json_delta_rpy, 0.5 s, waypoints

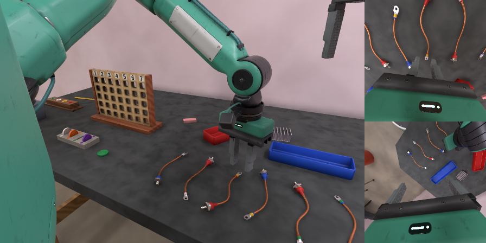R 597 101 297, 0 0 -100, 0 100 0, 110. L 504 250 41, 1 0 -100, -30 95 0, 30. Camera 197 -92 349, 38 83 -41, 90 -43 -3

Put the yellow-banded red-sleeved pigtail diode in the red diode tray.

{"right": {"position": {"x": -0.3, "y": 0.0, "z": 0.2}, "rotation": {"roll": 0.1, "pitch": -0.1, "yaw": 0.0}}, "left": {"position": {"x": -1.9, "y": 2.7, "z": -32.4}}}
